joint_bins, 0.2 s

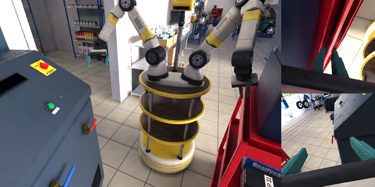R joints 109 20 21 119 59 79 35, 306 -513 1066, 89 32 -34, 33 -94 -2, 110. L joints 67 17 55 132 123 -67 15, 341 394 979, -29 42 -86, -26 -90 -35, 18. Camera 1187 -22 1405, -85 -19 -50, -22 97 1

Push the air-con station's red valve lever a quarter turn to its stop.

128 128 128 128 128 128 128 255 129 142 122 127 120 125 121 42
